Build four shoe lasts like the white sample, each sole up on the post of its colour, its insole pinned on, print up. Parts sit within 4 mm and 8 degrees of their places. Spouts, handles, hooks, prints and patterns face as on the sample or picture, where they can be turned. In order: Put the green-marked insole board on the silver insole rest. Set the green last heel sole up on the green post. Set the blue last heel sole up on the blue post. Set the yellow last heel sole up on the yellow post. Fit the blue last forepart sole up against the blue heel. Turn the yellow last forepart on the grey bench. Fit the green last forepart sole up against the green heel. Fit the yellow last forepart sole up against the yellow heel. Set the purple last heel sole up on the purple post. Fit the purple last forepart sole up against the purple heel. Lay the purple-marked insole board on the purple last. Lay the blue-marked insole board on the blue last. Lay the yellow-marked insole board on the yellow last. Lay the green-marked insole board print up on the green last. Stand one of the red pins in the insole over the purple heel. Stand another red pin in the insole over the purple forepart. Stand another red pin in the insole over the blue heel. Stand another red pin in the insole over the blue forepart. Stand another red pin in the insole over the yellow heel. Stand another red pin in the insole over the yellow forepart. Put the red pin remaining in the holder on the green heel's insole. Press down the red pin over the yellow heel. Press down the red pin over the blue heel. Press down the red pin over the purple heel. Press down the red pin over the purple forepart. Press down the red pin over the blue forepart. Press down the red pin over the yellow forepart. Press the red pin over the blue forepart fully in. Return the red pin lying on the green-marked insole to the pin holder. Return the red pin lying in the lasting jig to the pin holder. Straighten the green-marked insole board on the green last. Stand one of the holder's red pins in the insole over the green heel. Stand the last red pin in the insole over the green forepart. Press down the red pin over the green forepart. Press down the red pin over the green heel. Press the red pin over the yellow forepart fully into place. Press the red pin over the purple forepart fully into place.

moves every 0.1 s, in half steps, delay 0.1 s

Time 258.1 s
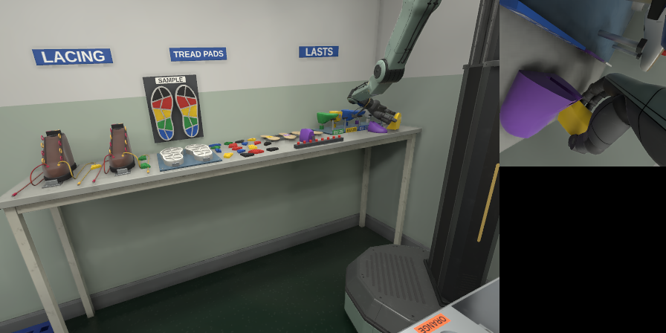C518 R701563596560539430561534572060t518516648i531595650m509595650r487552568e652496534

R500510500
R500510500t501516498i499492499m499491498
R500508500t500505500i500497500m500497500
R500504500t500499500i500501500m500501500
hold
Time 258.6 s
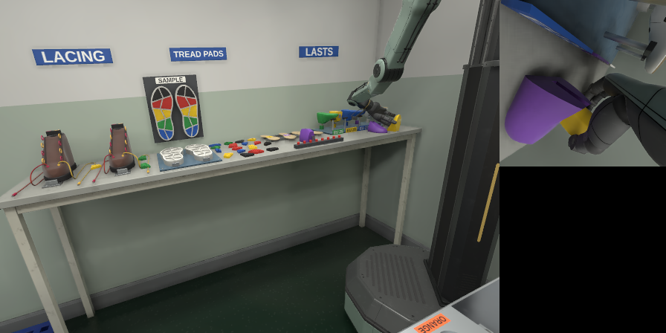C518 R701565596560539430561534571060t518516648i531595650m509595650r487552568e652495536

Ri500501500m500501500
Rt500500499i500501500m500501500
Rt500498500i500503500m500503500
Rt500494500i500507500m500507500r500499503
Rt501495501i500505500r500499506
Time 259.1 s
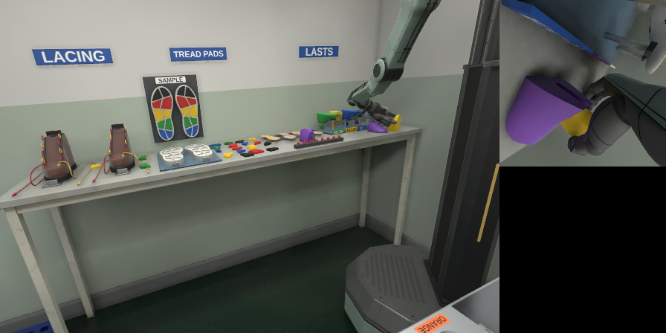C518 R701566597560539430561534572065t518513648i531597650m509597650r487552568e652495536

Rt501498501m499503500r500499506
Rt501501500r500499506
Rr500498505
R500498500504502505500r500498505
R501492498511504510500
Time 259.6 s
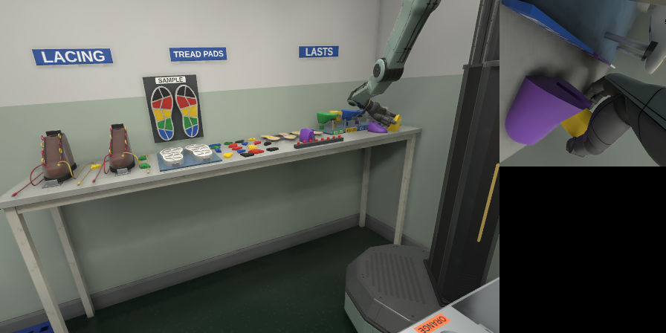C518 R701566597560539430561534572074t519510649i531602650m508603650r487550577e652495536

R504486497517508516500
R504482497523510521500
R505480496528510524500
R507480495531512527500
R507482495535514532500
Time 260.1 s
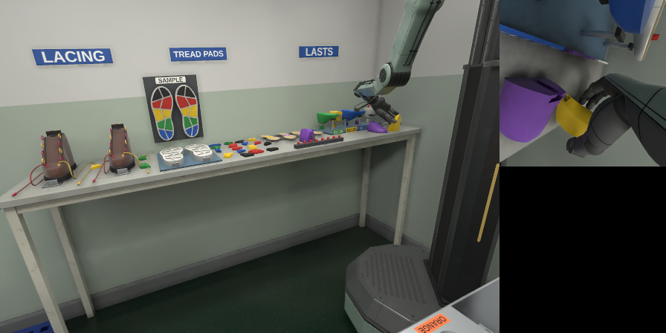C518 R701563596547561436561530573074t519510649i531602650m508603650r487548580e656502525

R507484495539516534500
R509488491540516537500
R509492491540516537500
R509496491540516537500
R509502491540516537500
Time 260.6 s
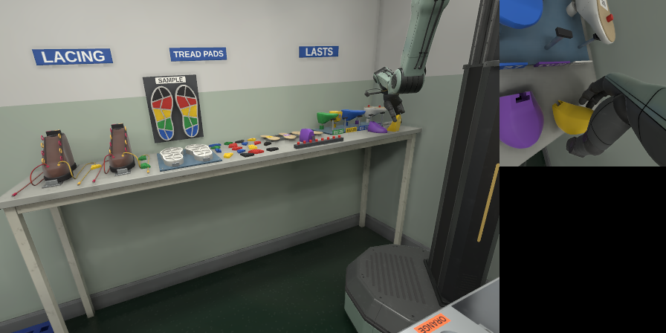C518 R702560596517588456562524574074t519510649i531602650m508603650r487548580e661508510

R510506489541518537500
R508510489541518537500
R508512489542516536500
R508512489542516536500
R506514489541516537500
